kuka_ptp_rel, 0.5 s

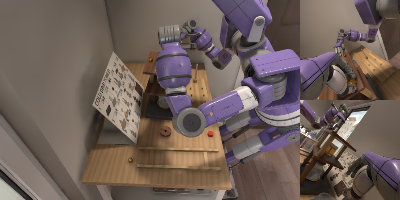R joints 29 31 42 120 100 -88 -43, 407 -294 198, 38 47 -80, 50 63 60, 34, tips 15 22 125, 23 71 126, 7 71 125, -10 40 66. L joints 105 28 -40 114 103 -97 -11, 390 17 318, 0 -2 -100, 12 99 -2, 12, tips 14 -31 124, 25 -58 126, 7 -59 126, -10 -41 61. Torso joints 363. Base. Camera 425 774 827, 8 -73 -68, -100 -6 -5

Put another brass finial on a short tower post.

R: GRIP(34.3)
L: PTP_REL {A1 -1.06, A2 0.31, A3 -0.27, A4 0.60, A5 -0.70, A6 0.47, A7 -0.43}
L: GRIP(0.0)
